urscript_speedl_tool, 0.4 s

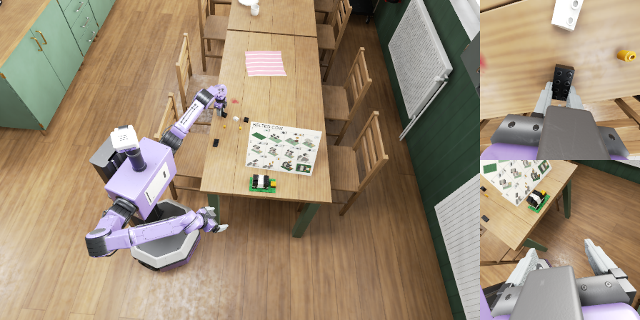R -48 1339 553, 51 76 40, 61 0 -79, 94. L -71 1660 1481, 0 100 0, -46 0 -89, 30. Base. Camera 2431, 3 84 55, 100 -4 0

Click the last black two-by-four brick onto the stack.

speedl(in_tool([0.000, 0.000, 0.000, 0.00, 0.00, 0.00]), a=5) # right
rq_move(0) # right
speedl(in_tool([0.108, 0.131, -0.095, 0.01, 0.00, -0.11]), a=5) # left
rq_move(255) # left
set_base([0.000, 0.000, 0.000])
